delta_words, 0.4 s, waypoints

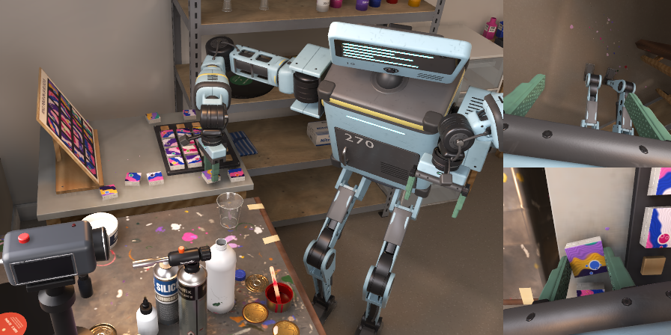R -78 991 1351, -1 100 0, -46 -1 89, 45. L 493 814 1019, -1 100 1, -86 -2 51, 110. Base. Camera 1026, 3 58 81, 100 -5 0

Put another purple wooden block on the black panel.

R left 33 up 25 away 50 cw 18 close 12 L right 0 B500500500
